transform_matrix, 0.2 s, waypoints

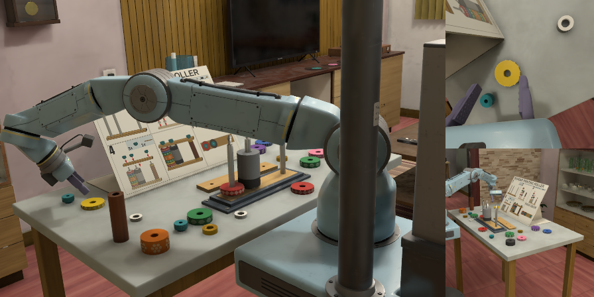R 626 278 61, -19 -54 -82, -94 34 0, 69. Base. Camera -436 779 489, 71 -64 -30, -68 -73 -5
matrix: -0.274 -0.942 -0.195 0.626 -0.771 0.336 -0.541 0.278 0.575 0.002 -0.818 0.061; gripper: 0.069
base: 0.000 0.000 0.000

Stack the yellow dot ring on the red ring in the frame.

matrix: -0.274 -0.942 -0.194 0.625 -0.771 0.336 -0.541 0.276 0.575 0.001 -0.818 0.057
